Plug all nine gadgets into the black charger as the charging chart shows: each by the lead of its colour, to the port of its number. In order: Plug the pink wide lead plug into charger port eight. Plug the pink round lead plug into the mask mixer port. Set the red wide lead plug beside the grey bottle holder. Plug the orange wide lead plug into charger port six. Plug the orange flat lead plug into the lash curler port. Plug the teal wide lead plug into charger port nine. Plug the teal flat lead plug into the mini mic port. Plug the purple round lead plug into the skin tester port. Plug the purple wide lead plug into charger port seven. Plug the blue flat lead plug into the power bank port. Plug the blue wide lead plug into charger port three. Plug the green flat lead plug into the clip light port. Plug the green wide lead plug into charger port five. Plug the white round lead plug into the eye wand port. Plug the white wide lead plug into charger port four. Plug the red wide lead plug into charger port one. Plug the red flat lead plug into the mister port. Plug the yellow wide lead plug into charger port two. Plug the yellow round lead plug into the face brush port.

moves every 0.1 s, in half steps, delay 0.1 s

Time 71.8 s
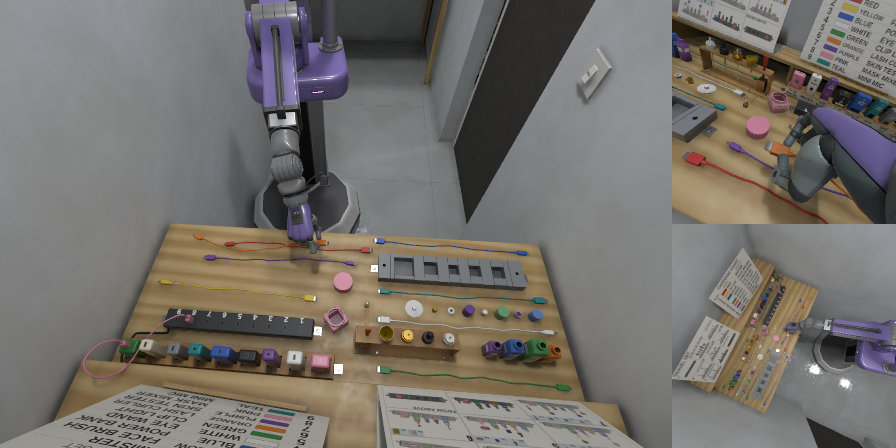C557 R481702368536593497489501401000t517537604i519563604m507532570r492528564l483531556e460650422

R432420482514510547500
R422416480516512554500
R420416482516514558500
R420414486516512558500
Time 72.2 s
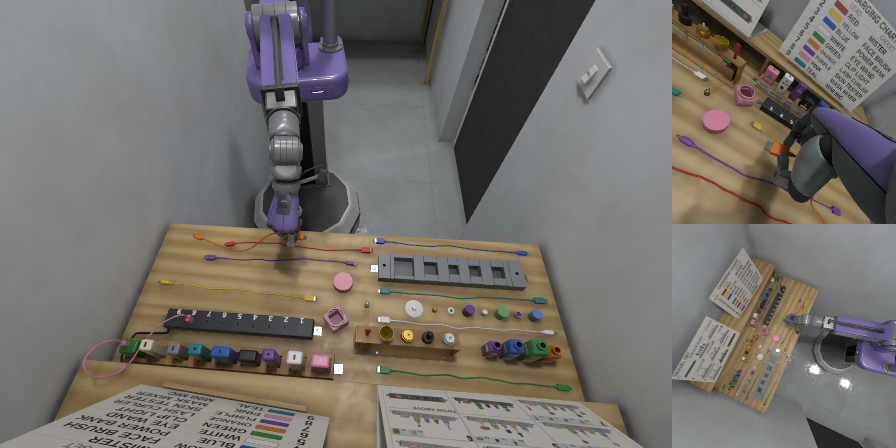C557 R464683364500600506479505402000t517537604i519563604m507532570r492528564l483531556e463632415

R423412491516512558500
R425412496518512561500
R427414499518514561500
R423416502518514561500
